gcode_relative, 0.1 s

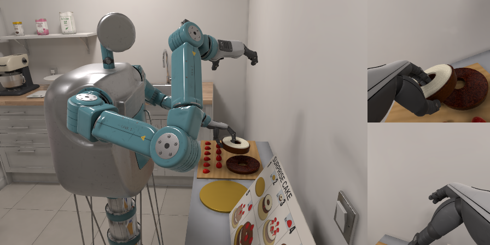R 446 -57 560, 15 77 -62, 98 -3 20, 96, tips 15 -12 123, 21 106 124, 4 106 125. L 449 326 101, 30 -20 -93, -92 -31 -22, 44, tips 15 -24 123, 21 -82 126, 4 -83 125. Base. Camera 381 -948 716, -10 93 -37, 100 9 -4

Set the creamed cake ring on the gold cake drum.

T2 G91 G1 X-4.4 Y-19.4 Z0.1 A0.1 B-0.1 C-0.1 S28.9
